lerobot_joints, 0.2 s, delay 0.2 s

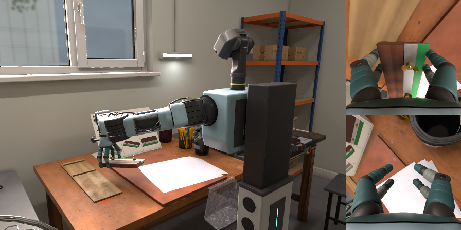R joints 59 48 -67 127 -128 86 28, 458 -115 149, 42 13 -90, -64 -66 -39, 42, tips 18 -29 131, 19 29 131, -19 29 131, -19 -29 131. L joints 69 57 -73 75 -94 92 -41, 508 376 96, -12 -8 -99, 55 -84 0, 87, tips 18 51 132, 19 -52 132, -19 -52 132, -19 51 132. Torso joints 683. Base. Camera -601 839 574, 78 -60 -21, -61 -79 0
{"right_j1.pos": 58.9, "right_j2.pos": 48.2, "right_j3.pos": -66.6, "right_j4.pos": 127.1, "right_j5.pos": -128.1, "right_j6.pos": 86.1, "right_j7.pos": 28.4, "right_grip.pos": 37, "right_thumb_x.pos": 18.1, "right_thumb_y.pos": -28.5, "right_thumb_z.pos": 131.1, "right_index_x.pos": 18.6, "right_index_y.pos": 29.2, "right_index_z.pos": 131.0, "right_middle_x.pos": -18.6, "right_middle_y.pos": 29.3, "right_middle_z.pos": 131.1, "right_ring_x.pos": -18.6, "right_ring_y.pos": -29.4, "right_ring_z.pos": 131.4, "left_j1.pos": 69.1, "left_j2.pos": 57.3, "left_j3.pos": -72.6, "left_j4.pos": 75.1, "left_j5.pos": -94.4, "left_j6.pos": 92.0, "left_j7.pos": -40.6, "left_grip.pos": 78, "left_thumb_x.pos": 18.5, "left_thumb_y.pos": 51.1, "left_thumb_z.pos": 131.7, "left_index_x.pos": 18.6, "left_index_y.pos": -51.7, "left_index_z.pos": 132.4, "left_middle_x.pos": -18.6, "left_middle_y.pos": -51.6, "left_middle_z.pos": 132.0, "left_ring_x.pos": -18.6, "left_ring_y.pos": 51.3, "left_ring_z.pos": 132.2, "t1.pos": 683.3, "forward.pos": 0.0, "left.pos": 0.0, "turn_left.pos": 0.0}

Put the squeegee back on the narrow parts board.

{"right_j1.pos": 58.9, "right_j2.pos": 48.3, "right_j3.pos": -66.6, "right_j4.pos": 127.1, "right_j5.pos": -128.1, "right_j6.pos": 86.1, "right_j7.pos": 28.4, "right_grip.pos": 37, "right_thumb_x.pos": 18.2, "right_thumb_y.pos": -28.1, "right_thumb_z.pos": 130.4, "right_index_x.pos": 18.6, "right_index_y.pos": 29.8, "right_index_z.pos": 131.0, "right_middle_x.pos": -18.6, "right_middle_y.pos": 29.9, "right_middle_z.pos": 131.2, "right_ring_x.pos": -18.6, "right_ring_y.pos": -29.3, "right_ring_z.pos": 131.4, "left_j1.pos": 67.1, "left_j2.pos": 58.8, "left_j3.pos": -73.6, "left_j4.pos": 64.3, "left_j5.pos": -98.9, "left_j6.pos": 82.4, "left_j7.pos": -81.4, "left_grip.pos": 64, "left_thumb_x.pos": 18.4, "left_thumb_y.pos": 13.9, "left_thumb_z.pos": 127.7, "left_index_x.pos": 18.6, "left_index_y.pos": 4.3, "left_index_z.pos": 121.1, "left_middle_x.pos": -18.6, "left_middle_y.pos": 4.4, "left_middle_z.pos": 120.7, "left_ring_x.pos": -18.6, "left_ring_y.pos": -5.1, "left_ring_z.pos": 119.6, "t1.pos": 683.4, "forward.pos": 0.0, "left.pos": 0.1, "turn_left.pos": 0.0}
